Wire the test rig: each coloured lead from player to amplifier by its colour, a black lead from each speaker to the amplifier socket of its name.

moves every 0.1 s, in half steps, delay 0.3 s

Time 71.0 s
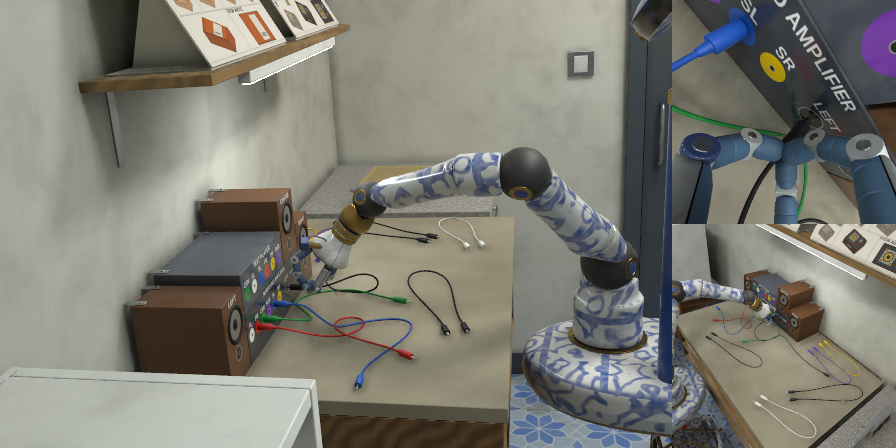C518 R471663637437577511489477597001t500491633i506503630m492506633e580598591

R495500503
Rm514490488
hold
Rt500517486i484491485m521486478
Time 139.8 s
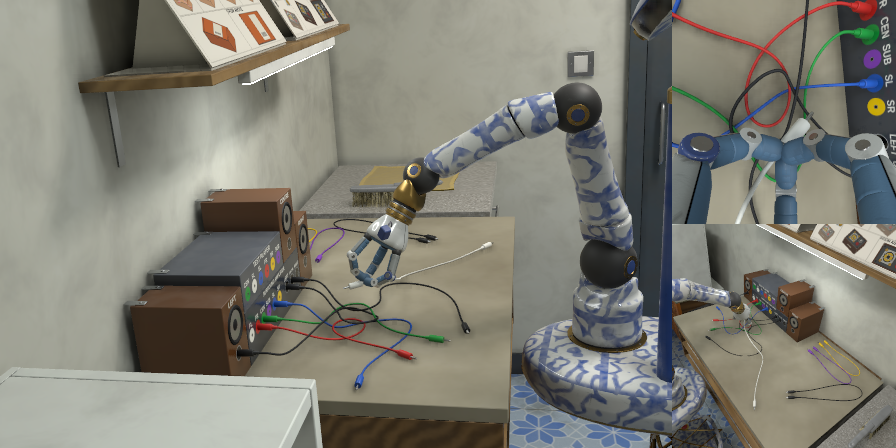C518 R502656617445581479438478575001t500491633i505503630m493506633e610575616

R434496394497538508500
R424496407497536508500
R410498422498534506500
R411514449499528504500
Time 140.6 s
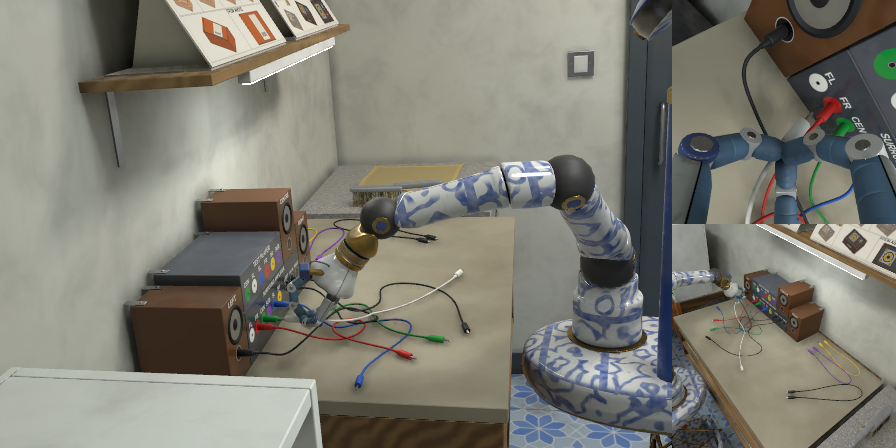C518 R472656578437577511489477597001t500491633i505503630m493506633e593601573

Rt500507496i495497497m509493493
Rt500507495
hold
Rm510492492
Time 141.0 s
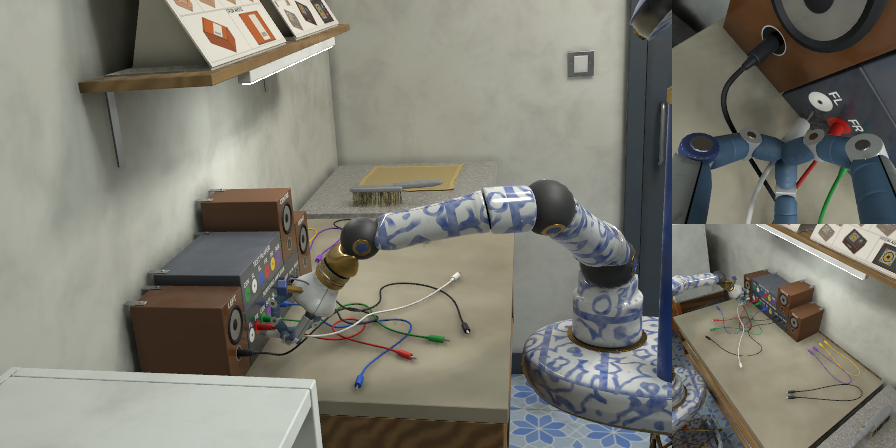C518 R464662578436576514494477597001t500491633i505503630m493506633e585608572

R497498503501500498500
R490496505499498496500
R485496506497498495500
R487498506499498496500
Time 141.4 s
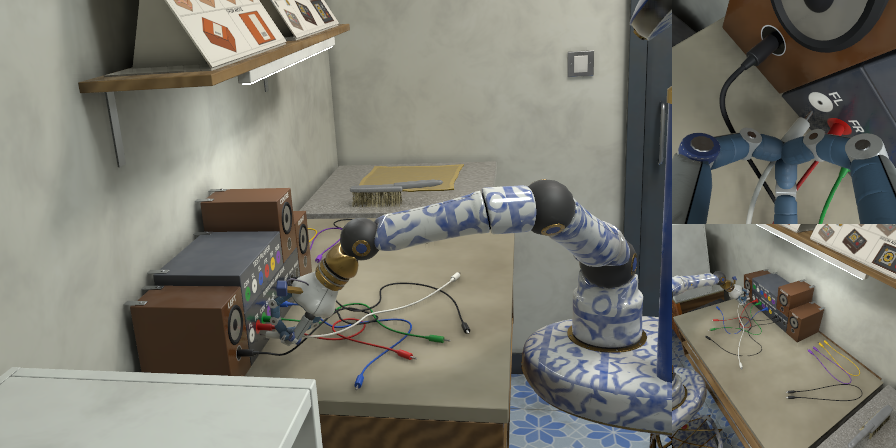C518 R464662578436576514494478597001t500491633i506503630m493506633e585608572

R490500505
R492504506
R494506504
R494506504
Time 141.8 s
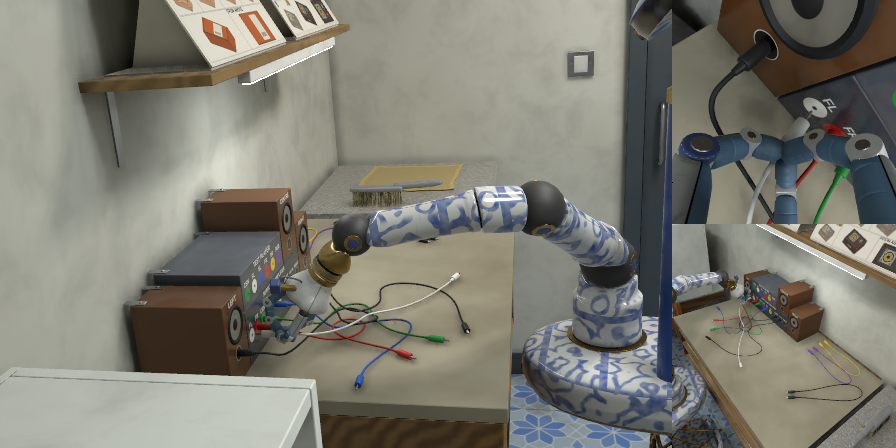C518 R462661579439578513492478597001t500491633i506503630m493506633e582609574

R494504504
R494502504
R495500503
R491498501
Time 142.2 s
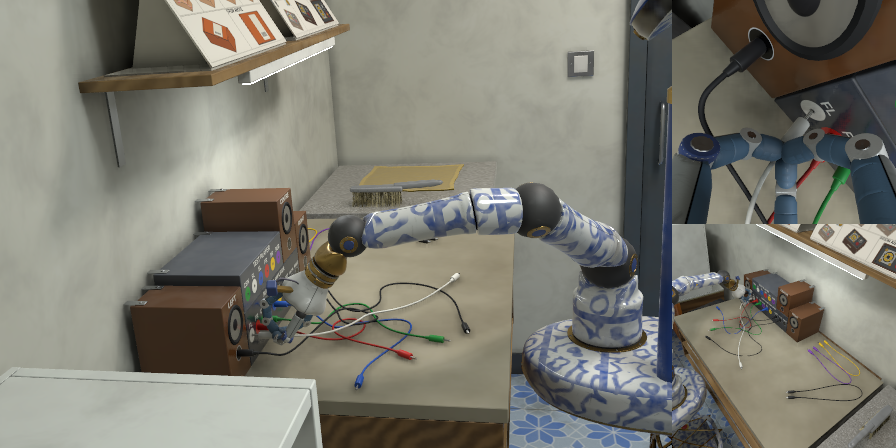C518 R460662580439578513492478597001t500491633i506503630m493506634e580610575

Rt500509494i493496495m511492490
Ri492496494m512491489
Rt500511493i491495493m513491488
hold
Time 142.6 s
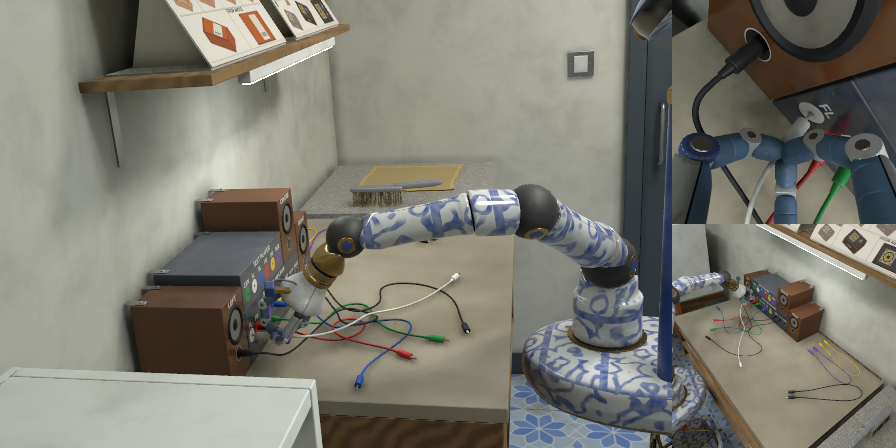C518 R459663580439578513492478597001t500491633i506503630m493506634e579611575

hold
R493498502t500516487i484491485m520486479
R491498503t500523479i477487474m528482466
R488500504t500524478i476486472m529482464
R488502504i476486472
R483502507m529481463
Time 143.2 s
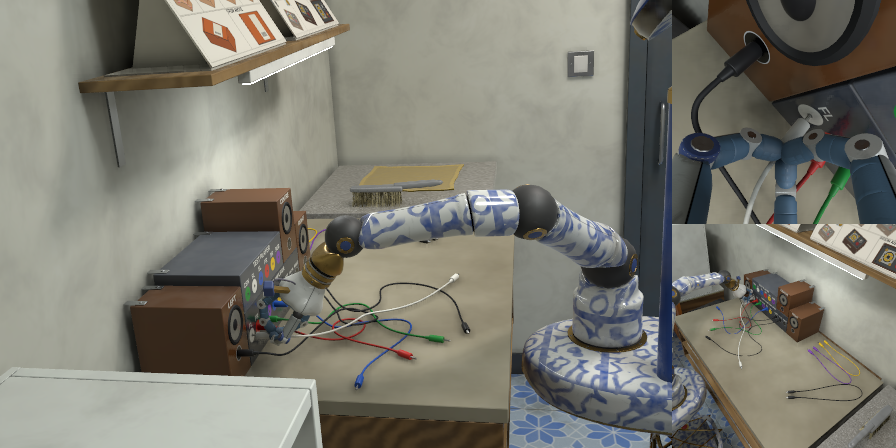C518 R459662580439578512492478597000t500491633i505503630m493506633e579611576

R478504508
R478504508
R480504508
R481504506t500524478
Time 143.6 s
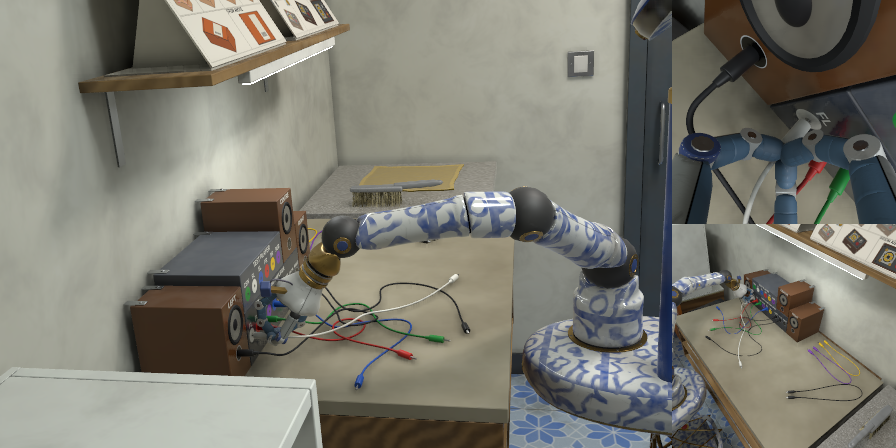C518 R458663580439578512492478597000t500491633i505503629m493506633e577612576

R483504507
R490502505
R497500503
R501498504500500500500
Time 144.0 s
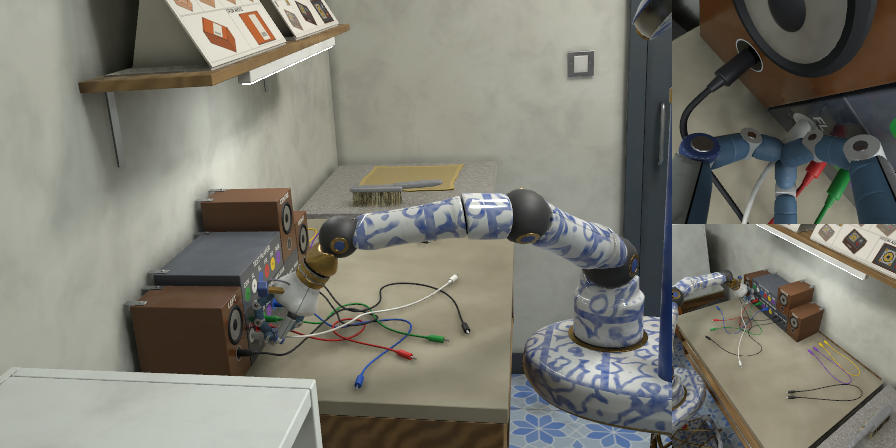C518 R457663581439578512492478597000t500491632i504503629m492506633e575613577

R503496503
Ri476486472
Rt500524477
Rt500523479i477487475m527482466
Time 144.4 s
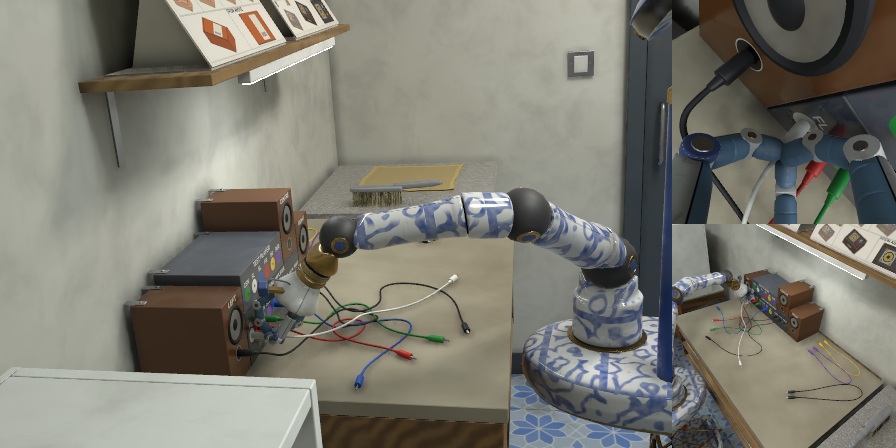C518 R457663581439578512492478597000t500491633i504503629m493506634e576612577

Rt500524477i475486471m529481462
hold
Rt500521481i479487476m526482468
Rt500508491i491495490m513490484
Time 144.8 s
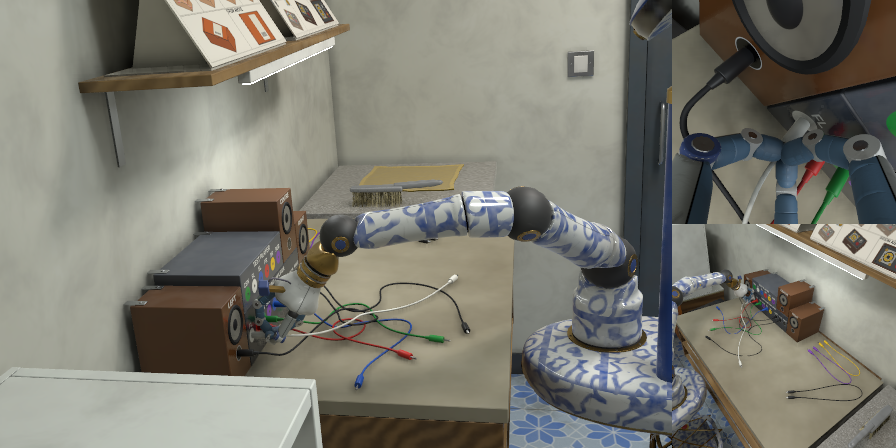C518 R457662581439578512492478597000t500492633i505503630m493507634e577612577

Rt500493498i507504500m495500496
Rt500489500i512507503m489503499
Rt500489502m487504500
Rt500493501m488505501
Rt500497500i504502501m491504500
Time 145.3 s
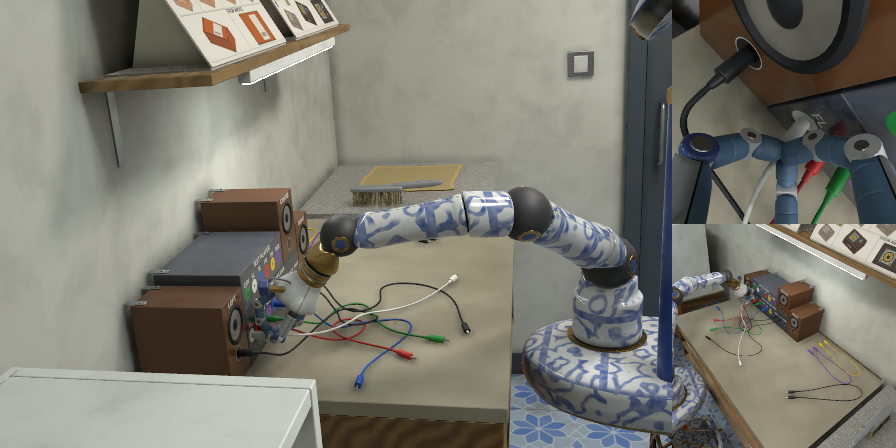C518 R457662581439578512492478597001t500490632i505503629m493506633e577612577

hold
R504500501m496503501
R506500500
R511496497m499502502
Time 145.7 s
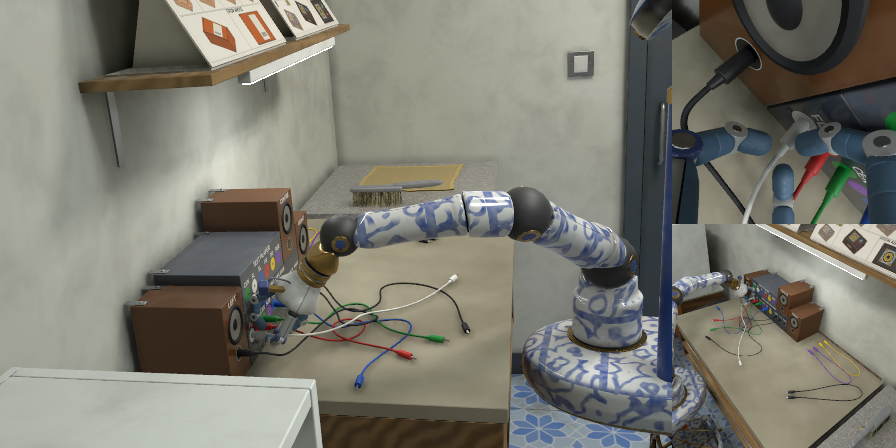C518 R457662581439578512492478597024t500480632i516509633m481510631e577612577

R516492497t500501500m500501502e518492491
R522482497m501500501e523488489
R527474494m503499501
R527468494m504498500
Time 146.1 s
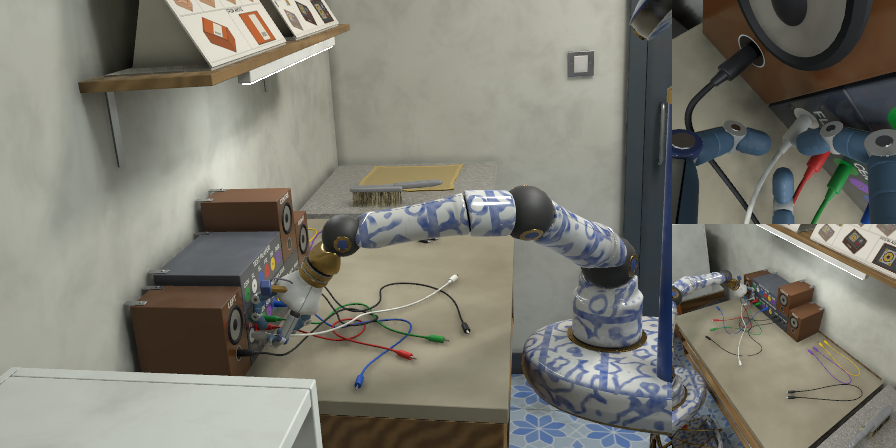C518 R458662581439578512492478597027t500479632i517510633m479512632e578611576

R523470493m503498499
R514480496
R507490498
hold
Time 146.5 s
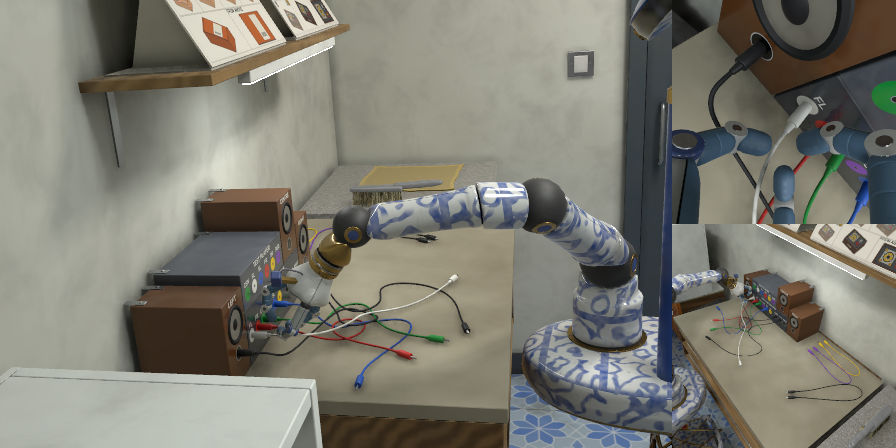C518 R464657580439578512492478597025t500480632i517510633m480511634e583607574

hold
hold
B500497500
B501489500
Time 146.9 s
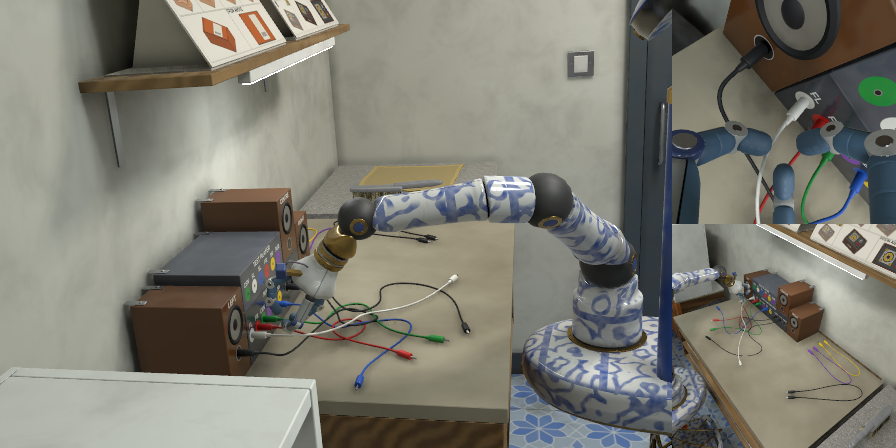C518 R466654579439578512492478597024t500480632i517510633m482510632e585606574

B503477500
B505466500
B506455501
B507447501
B507441500
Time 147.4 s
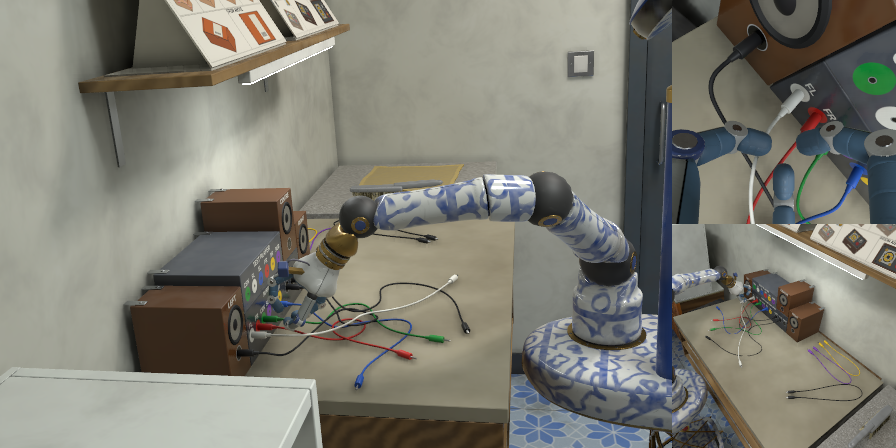C518 R467655583439578513492478597024t500480632i517510633m482510632e586606579

R499500502 B508437500
B508435501
B508434501
B508437500
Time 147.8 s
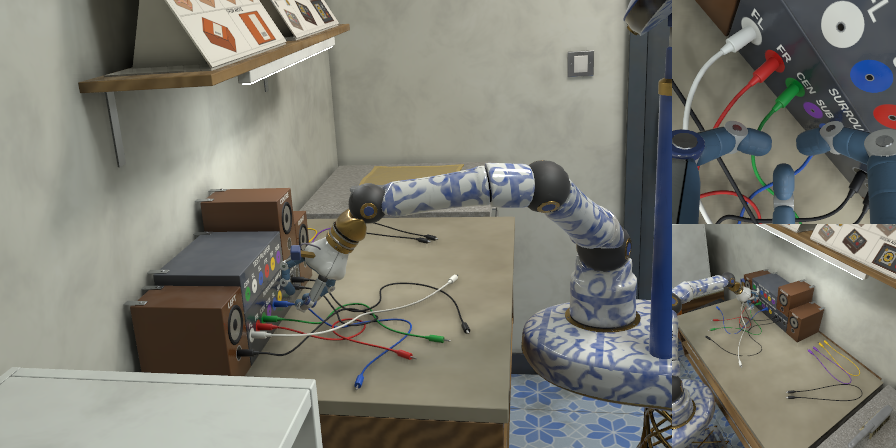C518 R471655605439578512492478597024t500480632i517510633m482510632e591606600

B508441500
B507447500
B505455500
B504465501
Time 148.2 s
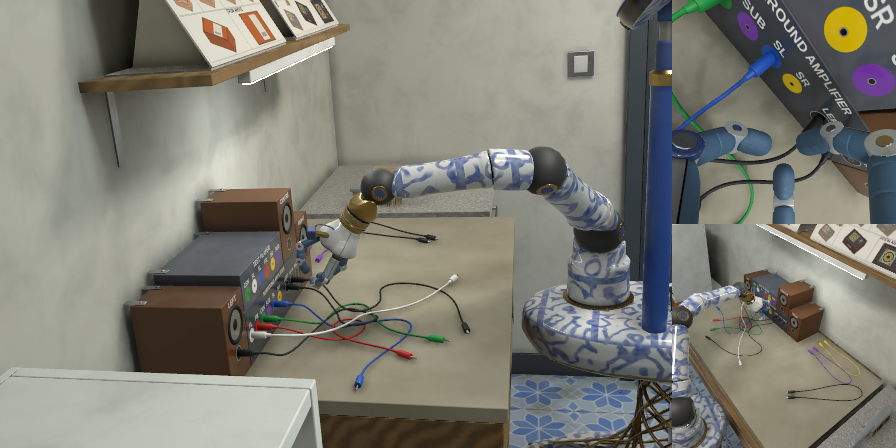C518 R478655632439578512491478597024t500480632i517510633m482510632e597606628

B503475501
B502486500
hold
hold
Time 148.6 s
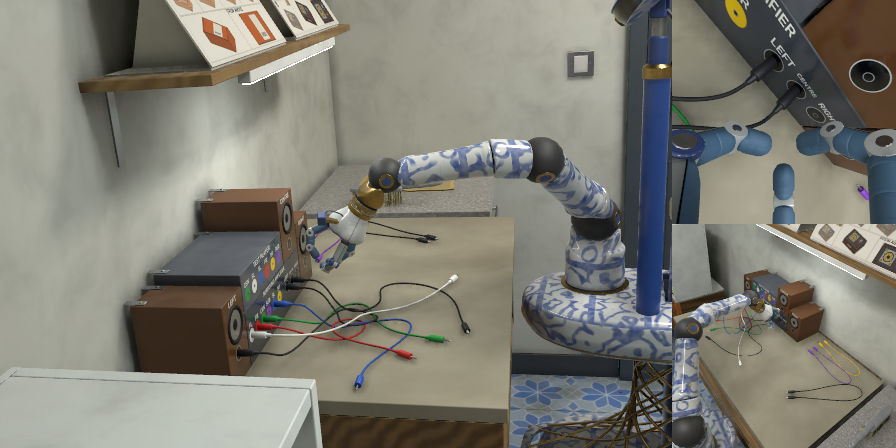C518 R482654652439578512491478597024t500480632i517510633m482510632e602606647

hold
hold
R510496514500498500500
R523494531500492500500
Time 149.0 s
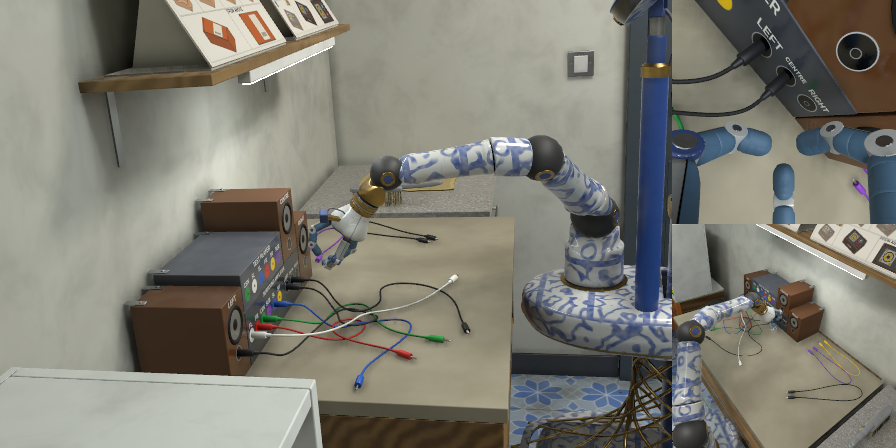C518 R483655655439578512491478597024t500480632i517510633m482510632e602606651

R542494558501476498500
R554498579503460497500
R563502590503446497500
R565504589504438495500
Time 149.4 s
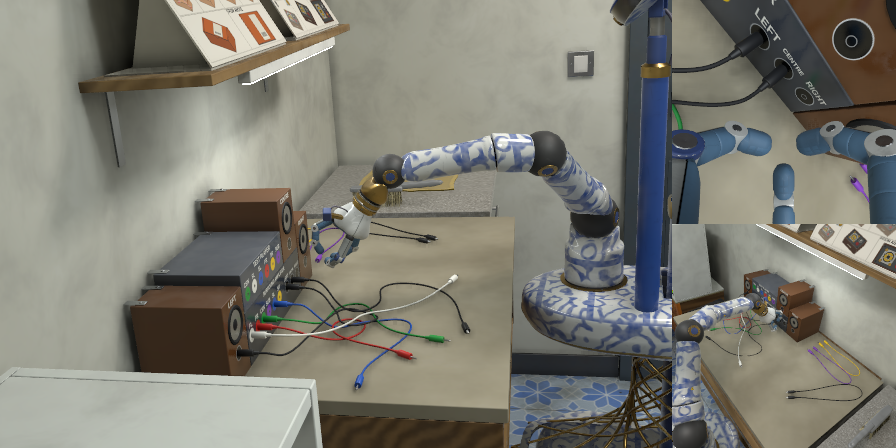C518 R485654658439578510489478597024t500480632i517510633m482510632e605602652

R561504588504434495500e520448623
R555502582503432497500e508472596
R552502578503432497500
R550502578503432497500
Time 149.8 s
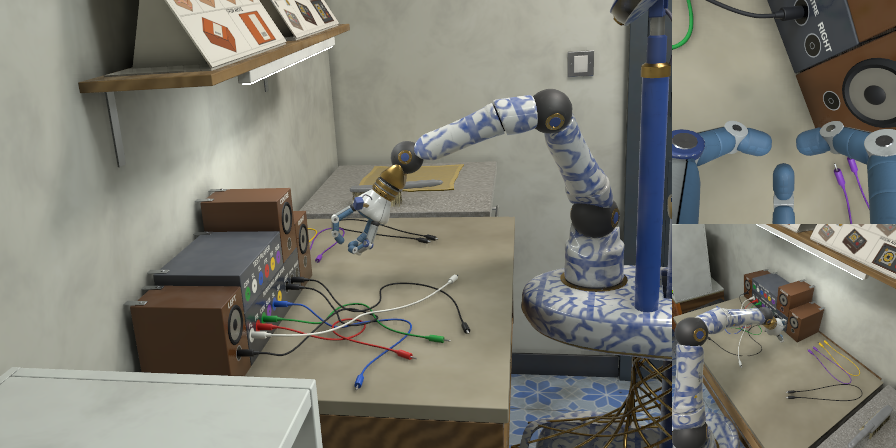C518 R498655675440579489454477586024t500480632i517510633m482510632e613583676

R549504575503432497500
R547504575503432497500
R545506574503432497500
R546506577504430499500
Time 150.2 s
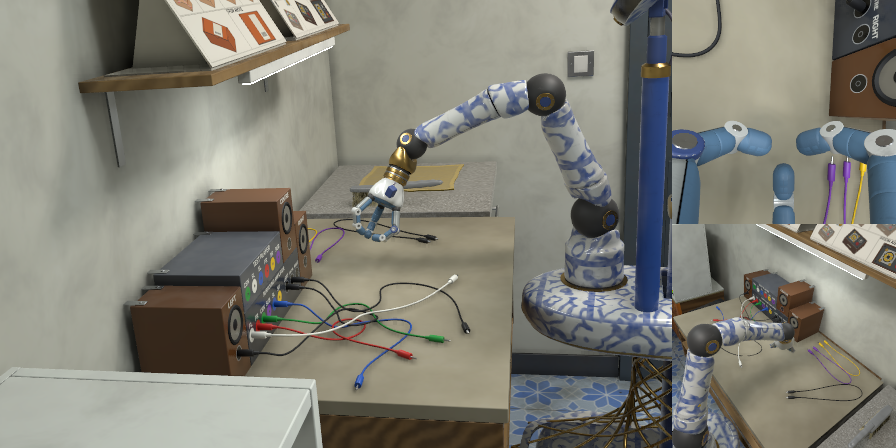C518 R510655691452580464418475552024t500480632i517510633m482510632e614579693

R547506575504432499500
R549504575503432499500
R551506580503430499500e450536542
R554508584504430501500e454536542
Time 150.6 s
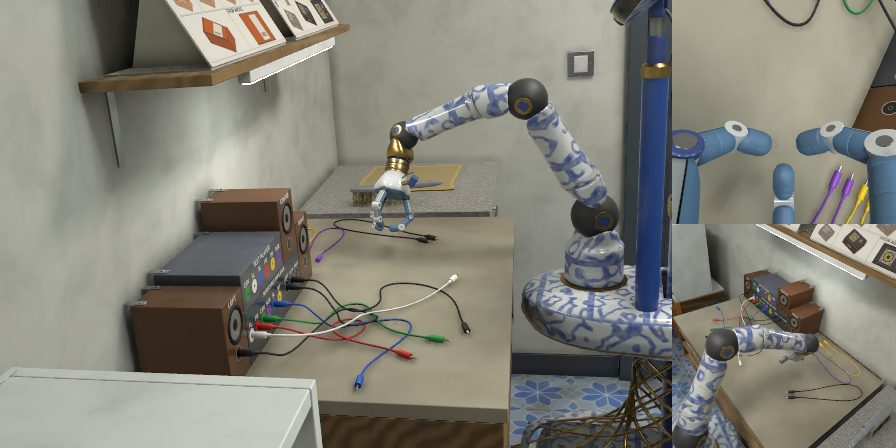C518 R521656707475582448404474505024t500480632i517510633m482510632e606583702

R560510585504432501500e465536543
R563514590502434501500e470534545
R556526580503446499500
R546538566503458499500
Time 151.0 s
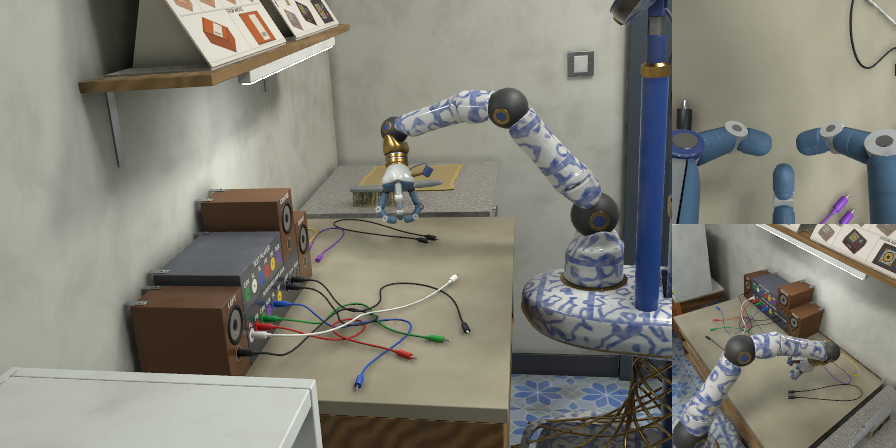C518 R533656723501583444414472458024t500480632i517510633m482510632e597589711

R532536544503476499500
R518524527
R509512511
R503504503
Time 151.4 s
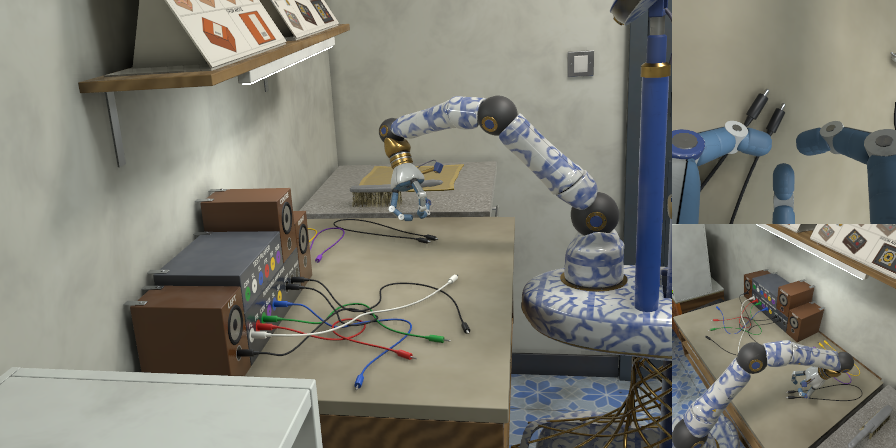C518 R545661740521584449437472427024t500480632i517510633m482510632e593595719

hold
hold
R504506495
R506514487
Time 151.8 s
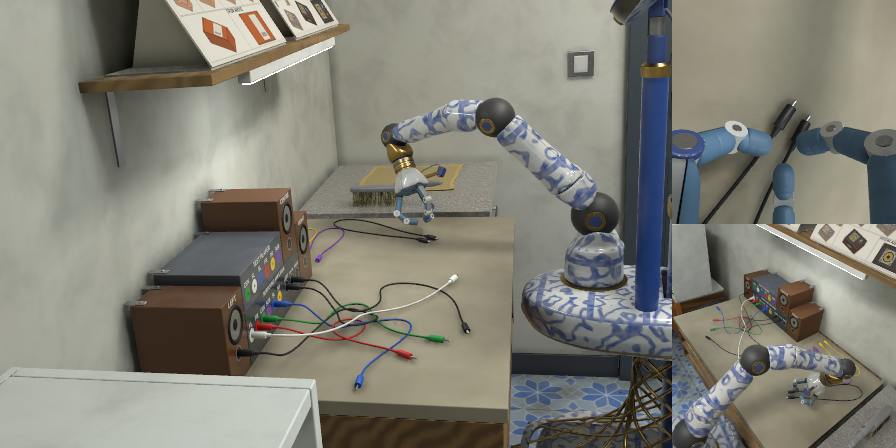C518 R547665743523584451440472425024t500480632i517510633m482510632e592595721

R510522482
R511528480
R507528485501500498500
R504526495
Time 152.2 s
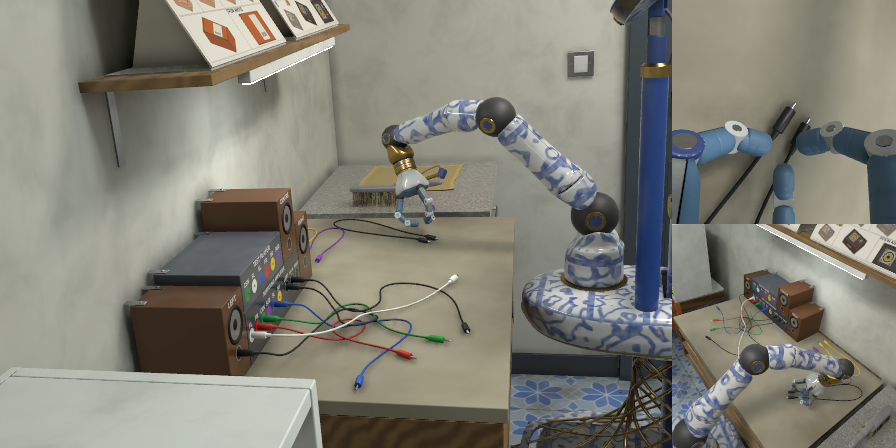C518 R548666742523584451440473425024t500480632i517510633m482510632e592595720

R503522499
R500516500
hold
R500504500
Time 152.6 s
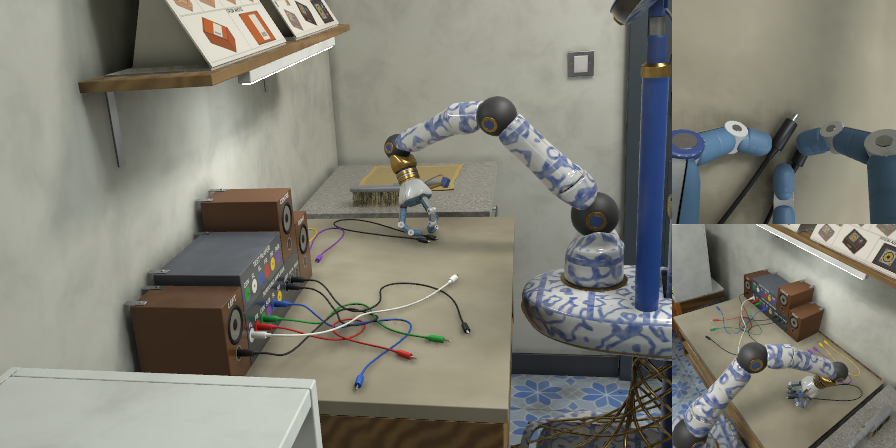C518 R550672739524584451439473425024t500480632i517510633m482510632e592594719

hold
Rt500499501m499499501
Rt500502501i497499500m501498501
Rt500504501i496498500m503497501
Rt500505500i496498500
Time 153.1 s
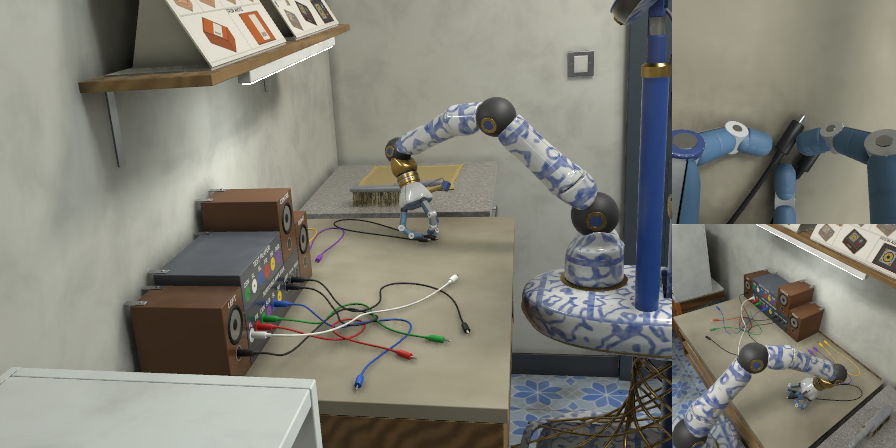C518 R550674739523584451439473425023t500481632i517510633m483511632e592595719

Rt500505500i496497500m504497500
Rt500504500i496497500m504496500
Rt500504500i499500500m504496500
Rt500504500i500501500m504496500
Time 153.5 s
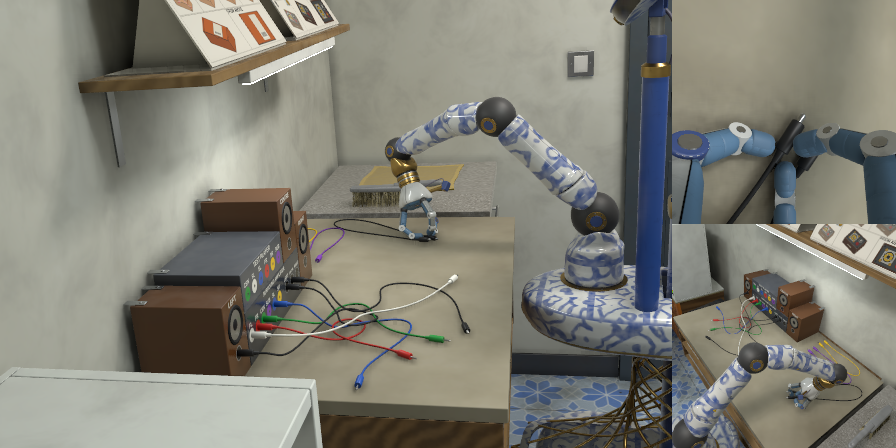C518 R549674739523584451440473425018t500484633i514508633m485510633e592595719

Rt500499500m505496500
Rt500501499i497498499m502498498
Rt500504497i494496497m504496496
Rm504497496
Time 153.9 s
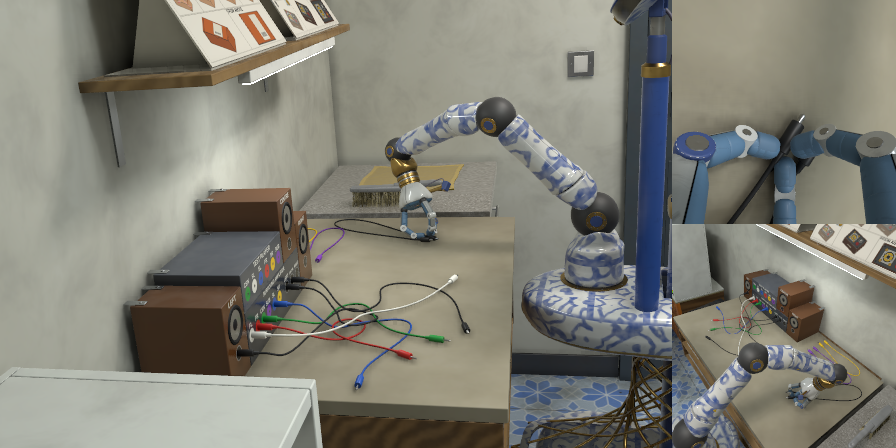C518 R550674739523584451440473425011t500488633i513508633m489507633e592595719

hold
hold
R500490500
R500480500i498499500
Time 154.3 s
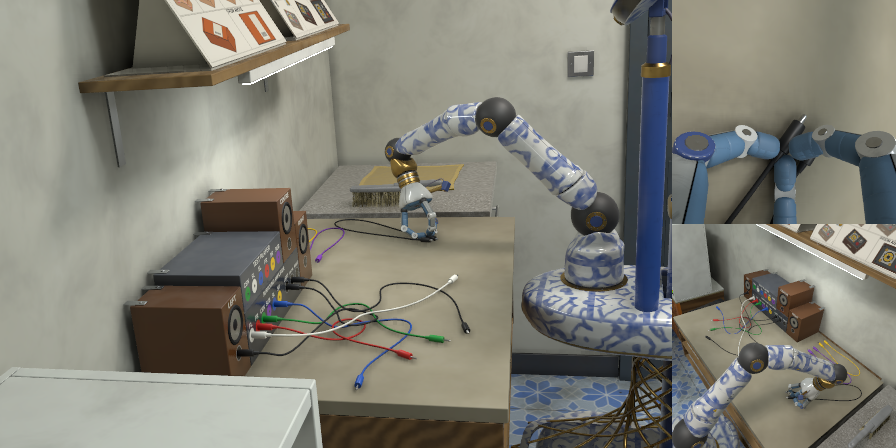C518 R550674739524584451440473425008t500487633i511506631m491506633e592595719

R500470500t500504497i497498499m504496496
R500466500t500504498i497498499m505496496
R500462500t500505497i497498498m506495495
R500460500t500505497i497498499m507495495
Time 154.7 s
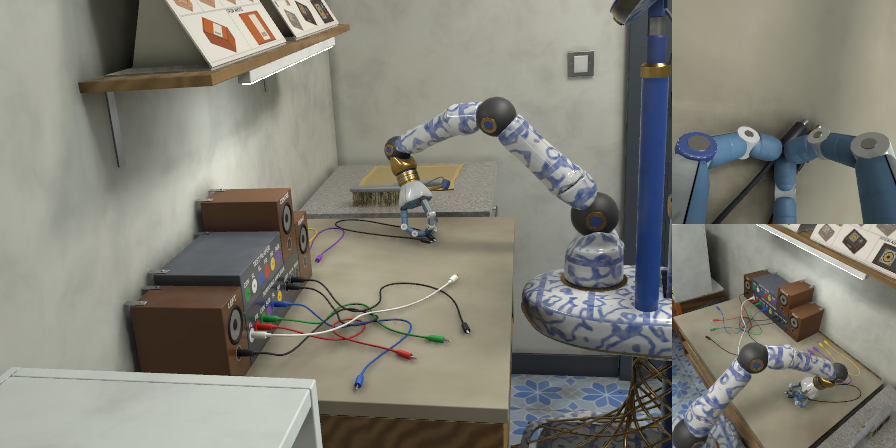C518 R550672739524584451439473425004t500489632i508504630m492506632e593594719

R500462500t500506496i496498498m508494494
R500468500
R500480500
hold
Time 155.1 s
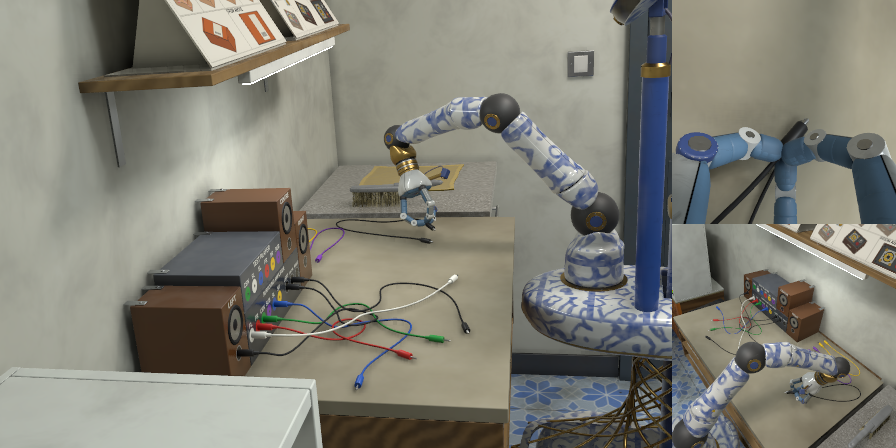C518 R550664739524584451439473425002t500490632i506503629m492506632e595592718

hold
hold
hold
hold
